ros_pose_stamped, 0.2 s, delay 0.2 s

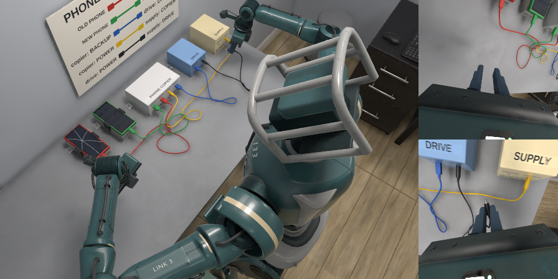R 515 -461 97, 19 8 -98, 38 -92 0, 10. L 411 237 157, 15 -29 -95, 1 -96 29, 23. Base. Camera -4 475 1122, 27 -44 -85, -80 -60 5
right_pose: {position: {x: 0.5148, y: -0.4611, z: 0.0970}, orientation: {x: -0.976, y: -0.194, z: -0.101, w: 0.021}}
right_gripper: {position: 0.0098}
left_pose: {position: {x: 0.4110, y: 0.2368, z: 0.1575}, orientation: {x: 0.986, y: 0.018, z: 0.071, w: 0.147}}
left_gripper: {position: 0.0229}
base: {forward: 0.0000, left: 0.0000, turn_left: 0.000}

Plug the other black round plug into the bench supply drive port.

right_pose: {position: {x: 0.5457, y: -0.5189, z: 0.0823}, orientation: {x: -0.993, y: -0.046, z: -0.105, w: 0.006}}
right_gripper: {position: 0.0000}
